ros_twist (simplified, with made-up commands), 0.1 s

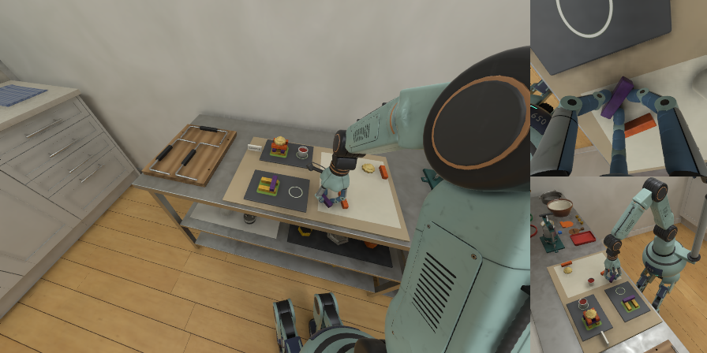R 405 -84 31, 0 0 -100, 32 -95 0, 26, tips 0 -21 147, 19 11 147, -18 11 147. Base. Camera 60 199 581, 66 -9 -75, -14 -99 0

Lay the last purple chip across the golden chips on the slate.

twist: {linear: {x: 0.000, y: 0.000, z: 0.000}, angular: {x: 0.00, y: 0.00, z: 0.00}}
gripper: {position: 0.021}
thumb: {thumb_x: 0.000, thumb_y: 0.000, thumb_z: 0.000}
index: {index_x: 0.000, index_y: 0.000, index_z: 0.000}
middle: {middle_x: 0.000, middle_y: 0.000, middle_z: 0.000}
cmd_vel: {linear: {x: 0.000, y: 0.000}, angular: {z: 0.00}}
